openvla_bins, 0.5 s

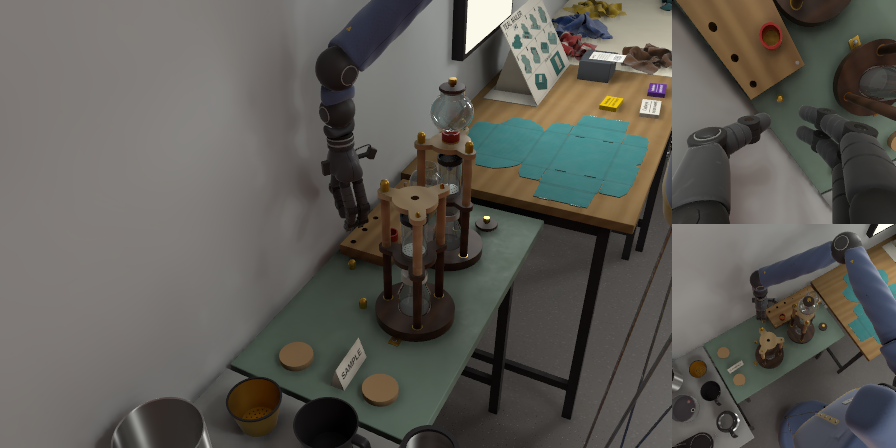R 29 -19 1504, 10 85 51, 40 44 -81, 34, tips 0 -29 176, 15 28 178, -15 28 178. Base. Camera 946, -7 -82 -56

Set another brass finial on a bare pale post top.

131 180 169 128 113 118 59 128 128 128 128 128 128 128 128 128 128 128 128
